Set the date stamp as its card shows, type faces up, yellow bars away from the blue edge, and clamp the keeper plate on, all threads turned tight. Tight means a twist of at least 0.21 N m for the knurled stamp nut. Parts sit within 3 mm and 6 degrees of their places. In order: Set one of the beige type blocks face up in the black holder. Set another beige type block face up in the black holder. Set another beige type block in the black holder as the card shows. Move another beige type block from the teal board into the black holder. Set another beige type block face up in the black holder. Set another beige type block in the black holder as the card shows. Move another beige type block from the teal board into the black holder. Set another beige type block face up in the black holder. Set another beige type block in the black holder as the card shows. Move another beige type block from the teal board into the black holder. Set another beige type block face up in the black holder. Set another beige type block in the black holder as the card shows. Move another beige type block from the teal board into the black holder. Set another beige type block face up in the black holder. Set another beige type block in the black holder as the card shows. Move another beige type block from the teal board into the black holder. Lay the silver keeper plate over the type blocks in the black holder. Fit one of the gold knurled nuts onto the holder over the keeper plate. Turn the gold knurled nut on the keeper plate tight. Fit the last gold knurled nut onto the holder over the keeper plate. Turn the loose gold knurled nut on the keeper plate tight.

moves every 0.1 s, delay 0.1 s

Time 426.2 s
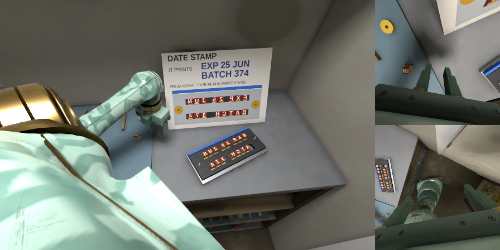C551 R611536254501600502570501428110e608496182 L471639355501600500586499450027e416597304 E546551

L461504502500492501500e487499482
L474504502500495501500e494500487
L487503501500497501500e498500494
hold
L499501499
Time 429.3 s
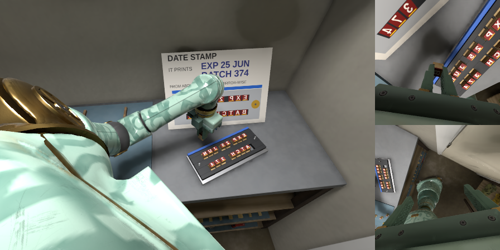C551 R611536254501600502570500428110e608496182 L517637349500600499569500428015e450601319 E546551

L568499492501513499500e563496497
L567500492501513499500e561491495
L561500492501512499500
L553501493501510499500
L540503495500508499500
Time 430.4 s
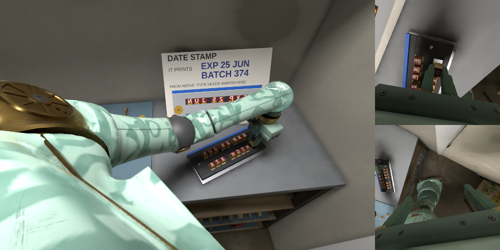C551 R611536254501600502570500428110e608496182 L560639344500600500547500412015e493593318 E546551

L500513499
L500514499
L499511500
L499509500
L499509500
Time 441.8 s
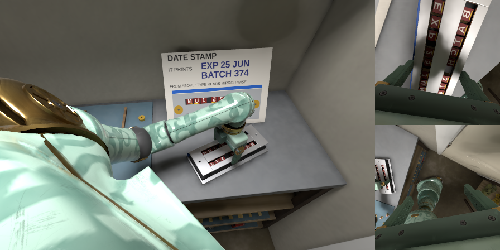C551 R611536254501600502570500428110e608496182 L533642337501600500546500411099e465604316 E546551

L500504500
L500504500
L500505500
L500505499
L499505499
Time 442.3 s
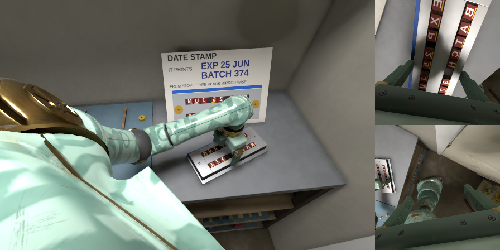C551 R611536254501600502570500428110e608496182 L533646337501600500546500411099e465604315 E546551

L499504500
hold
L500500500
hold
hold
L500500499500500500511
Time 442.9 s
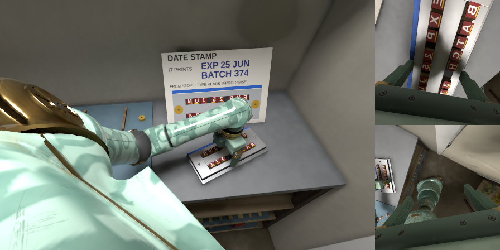C551 R611536254501600502570500428110e608496182 L533647337501600501546500411099e465605315 E546551

hold
hold
hold
L499497500
L498486501
L493477504500499500460
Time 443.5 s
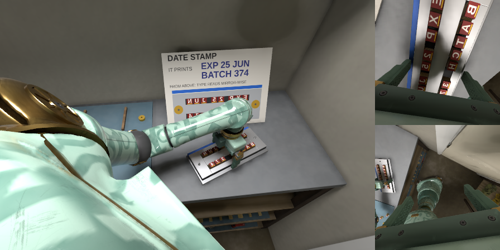C551 R611536254501600502570500428110e608496182 L533647337501600500546500411110e465605315 E546551

L476479514500499500460
L457486524500499500460e464493511
L446493530499499500468e456492507
L444497531e455491505
L444499531500499501500e456490502
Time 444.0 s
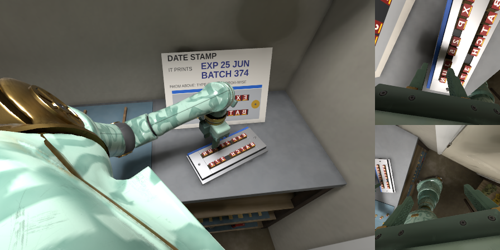C551 R611536254501600502570501428110e608496182 L518639345501600500548500412038e452601320 E546551

L444500531500499501500e459489500
L444500531500499501500e462488498
L443500531500499501500e466489496
L444500530e470489495
L444500530500498500500e474489496
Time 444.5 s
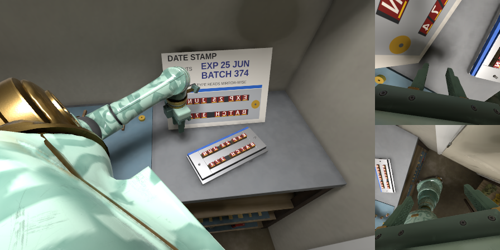C551 R611536254501600502570501428110e608496182 L488639362501600500549500413038e430596319 E546551

L444500531e478490496
L445500530500499501500e483491498
L450501527500499501500e488493499
L458502524e493494500
L469504517e497497501
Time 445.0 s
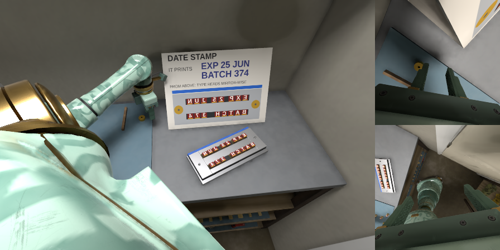C551 R611536254501600502570501428110e608496182 L462639376501600499550499414038e420591317 E546551

L479505511
L490503505
hold
L500500500
hold
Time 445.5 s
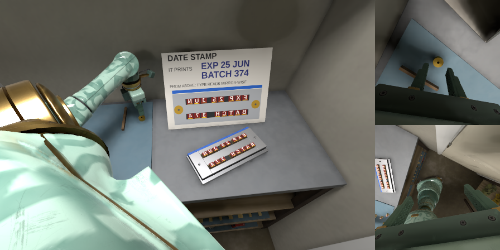C551 R611536254501600502570500428110e608496182 L450640383500600500551500414038e419589318 E546551

hold
L500503499500499500500
L500506499
L500510499500499500500
L500512499
L500515499500499500500
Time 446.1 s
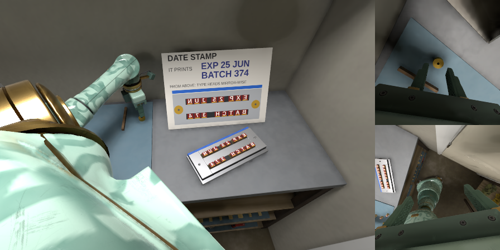C551 R611536254501600502570500428110e608496182 L450642383500600500552500414038e419590317 E546551

L500516500
L500515500
L500513500
L500508500
L500504500501500500462
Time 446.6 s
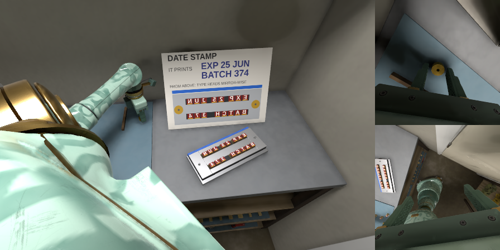C551 R611536254501600502570500428110e608496182 L450651383500600499553499415038e422593316 E546551

hold
hold
hold
L499497499
L499486499
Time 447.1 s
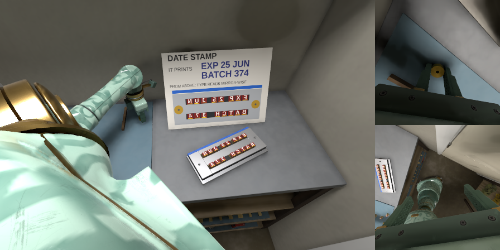C551 R611536254501600502570500428110e608496182 L450652383500600500553500415027e422593316 E546551

L503473499500498500500
L517465496500492500500e499493507
L533465492499484500500
L549475489500477500500
L558487485500473500500
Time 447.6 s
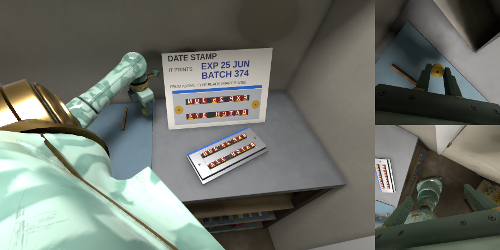C551 R611536254501600502570500428110e608496182 L459638381500600500566500425027e421591318 E546551

L562495480500471500500e527506512
L563498479500470499500e532509510
L563499484500470499500e539509511
L562499489500470499500e544508511
L562499489500470499500e547507508
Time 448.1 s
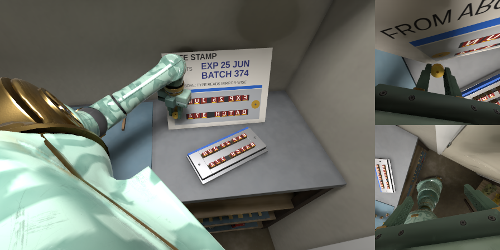C551 R611536254501600502570500428110e608496182 L491636372500600500595500468027e435593325 E546551

L562500486500470500500e548506505
L562499484500470500500e550504502
L562499484501470499500e552503498
L561499484501470499500
L561499484501471499500
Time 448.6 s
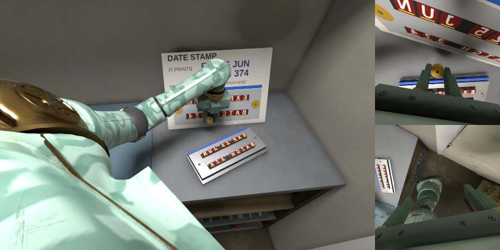C551 R611536254501600502570500428110e608496182 L524636365500600500597500522027e462596327 E546551

L562499484501470500500
L560499485501471500500
L554500486501474499500
L546500488501477499500
L534500491500482499500
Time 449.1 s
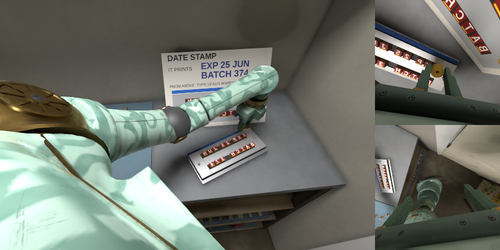C551 R611536254501600502570500428110e608496182 L555636357499600500574501567027e490590323 E546551

L523500494500488499500
L511501497500494499500
hold
L500500500
hold
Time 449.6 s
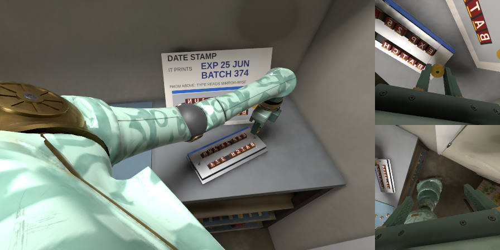C551 R611536254501600502570500428110e608496182 L563636355500600500563500577027e500585320 E546551

hold
L503511496
L506520493
L506518494
L502510498
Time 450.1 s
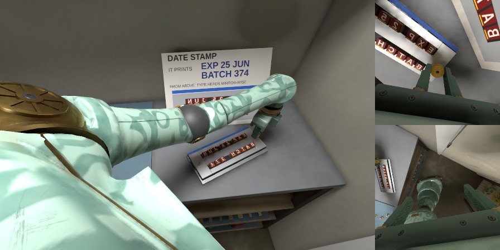C551 R611536254501600502570500428110e608496182 L565641353500600500563501577027e501585319 E546551

L500506500
L499504500
L500504499
L499504499
hold
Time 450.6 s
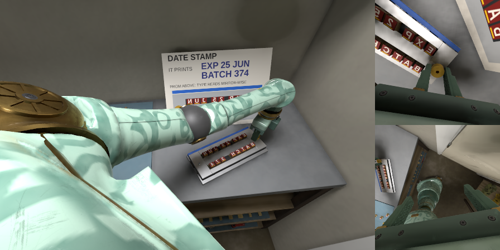C551 R611536254501600502570500428110e608496182 L565644353500600500563500577027e502585319 E546551

L500501500
hold
hold
L500499500500524500500
L500499500500549500500
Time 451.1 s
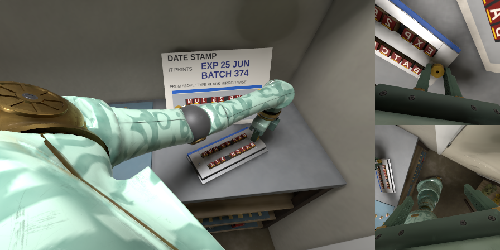C551 R611536254501600502570501428110e608496182 L565645353500600500566500575027e502585319 E546551

L500499499500560500500
L500499499499561500500
L500499499499561500500
L500499499499562500500
L500499499499561500500
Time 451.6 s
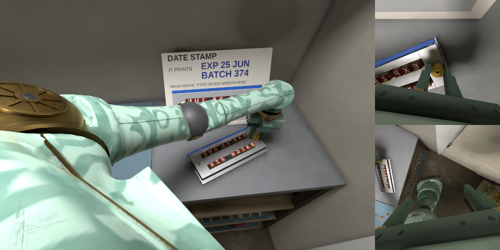C551 R611536254501600502570500428110e608496182 L565645353500600500597500477027e501584321 E546551

L500500499500561500500
L500500499500562500500
L500500499499562500500
L500500498499561501500e499494505
L500500499500561501500
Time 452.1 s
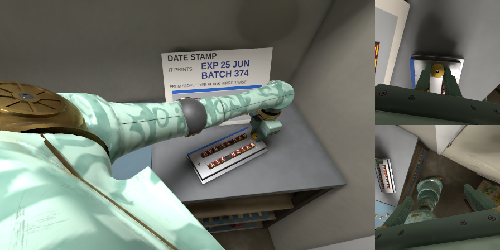C551 R611536254501600502570500428110e608496182 L566645353500600500521500402027e500583323 E546551

L499500499499561500500
L499500499499561500500
L499500499499561501500
L499500499499561501500
L499500499499562501500
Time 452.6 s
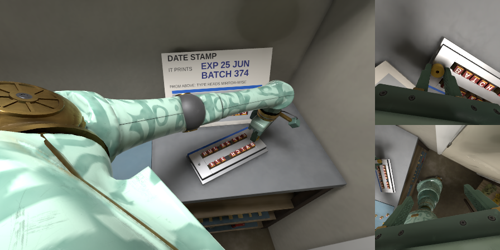C551 R611536254501600502570500428110e608496182 L565645353500600501429501429027e499581325 E546551

L499500499499562501500
L499500499499561501500
L499500500499561501500
L499500500500561501500
L499500500500561501500
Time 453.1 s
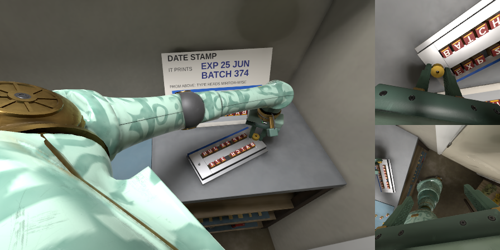C551 R611536254501600502570500428110e608496182 L565645353501600500406500533027e499580326 E546551

L499500500500562501500
L499500500500553500510
L500499500500512500506
L500499500500467501500
L500498499500444501500
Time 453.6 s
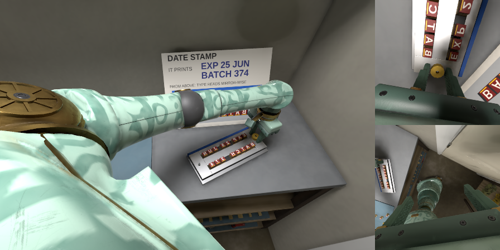C551 R611536254501600502570500428110e608496182 L565645353501600500454500589033e498580327 E546551

L500499499501439500500e500500500
L500499499501438500500
L499499500500438500500
L499500500500439500500
L500500500501439500500
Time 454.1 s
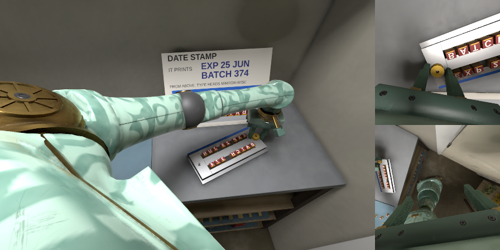C551 R611536254501600502570500428110e608496182 L565645353500600500400500498033e499580326 E546551

L500500500501439500500
L500499499500439500500
L499499500500439500500
L499499500500438500500
L500500499501439500500
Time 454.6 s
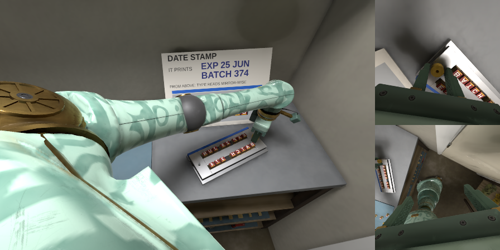C551 R611536254501600502570500428110e608496182 L565645353500600500448500415033e499582324 E546551

L500500499501439500500e501501499
L500500500500439500500
L499499501500439500500
L499499499500439500500
L500499499501439500500
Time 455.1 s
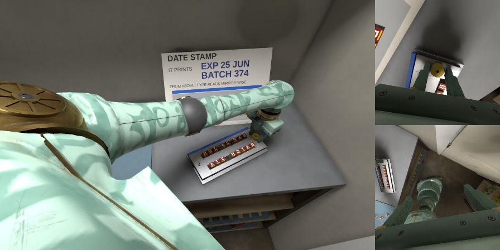C551 R611536254501600502570500428110e608496182 L565645353500600500563500422033e500583323 E546551

L500500500501439500500
L500500500500439500500
L499500500500438500500
L499499500501439500500
L500499499501439500500e500503497
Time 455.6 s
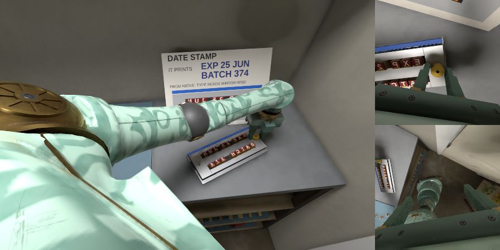C551 R611536254501600502570500428110e608496182 L565645353500600500597500522033e501584320 E546551

L500499499501443500500
L500500500500463500500
L500500500500486500500
hold
hold
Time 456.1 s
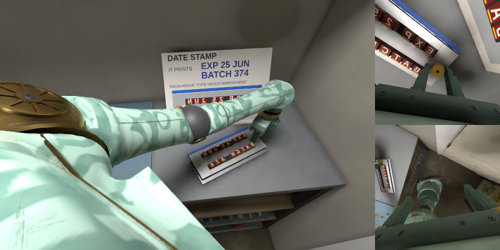C551 R611536254501600502570500428110e608496182 L565645353500600500563500578033e502585319 E546551

L500499499500525500467
L499500499500550500500
L499500500499561500500
L499500500499561500500
L499500500499561500500
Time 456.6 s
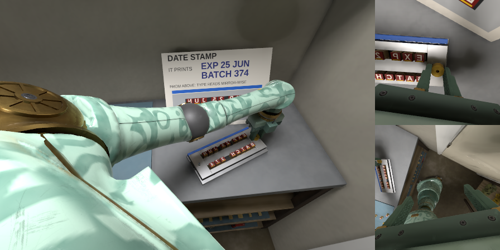C551 R611536254501600502570501428110e608496182 L565645353500600500598500521025e501585320 E546551

L500500500499562500500
L500500500499561500500
L500500500499561500500
L500500500499561500500
L500500500499561500500e498495506
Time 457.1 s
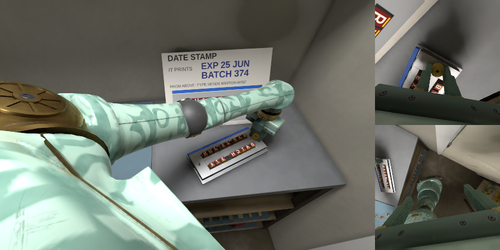C551 R611536254501600502570501428110e608496182 L565645353500600500570500428025e500583322 E546551

L500500500499561500500
L500500500499561500500
L500500499499562500500
L500500499499561500500
L500500499499561500500
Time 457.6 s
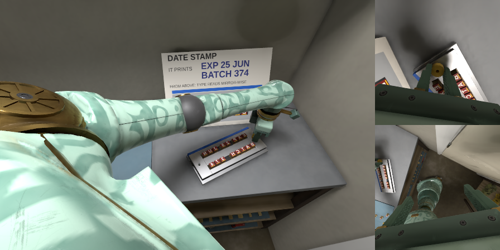C551 R611536254501600502570501428110e608496182 L565645353500600500456500410025e499582324 E546551

L500500499499562500500
L500500499499562501500
L500500499499561501500
L500500499499561501500
L499500499499561501500
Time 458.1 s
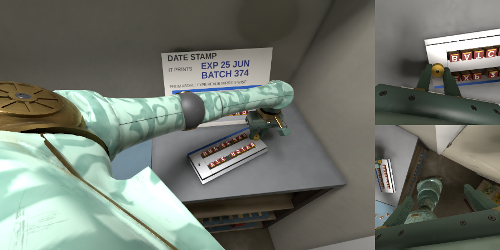C551 R611536254501600502570500428110e608496182 L565645353500600500400500500025e499581326 E546551

L499500499499562501500
L499500499499561501500
L499500499500561501500
L499500499500553500510
L499500499500512500508
